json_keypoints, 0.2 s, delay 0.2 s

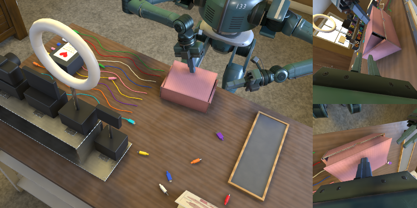R 434 -16 125, 8 37 -92, -3 93 37, 0. L 429 152 108, 59 -78 -21, -33 0 -94, 18. Base. Camera 1312 189 1007, -57 -23 -79, -44 89 6
{"right": {"points": [424.5, -60.8, 235.8, 434.7, -25.3, 121.1, 434.1, -6.8, 128.6]}, "left": {"points": [358.1, 244.9, 133.1, 422.8, 151.5, 90.0, 435.4, 151.5, 125.7]}, "base": [0.0, 0.0, 0.000]}

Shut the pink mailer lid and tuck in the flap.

{"right": {"points": [422.0, -60.1, 207.8, 432.5, -25.0, 93.1, 431.8, -6.4, 100.5]}, "left": {"points": [358.1, 245.9, 133.0, 422.7, 152.7, 89.3, 435.5, 152.6, 124.8]}, "base": [-0.1, 0.0, 0.000]}
